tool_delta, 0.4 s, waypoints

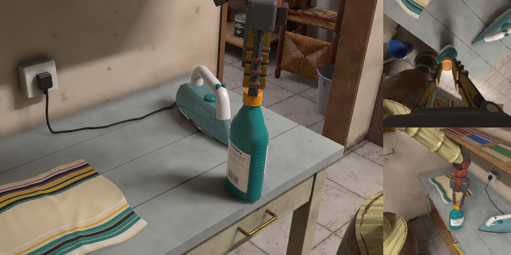R 138 428 914, 0 100 1, 16 -1 99, 28. Camera 699, 1 51 86, 100 -3 0

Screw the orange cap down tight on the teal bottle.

R496495521501500504499
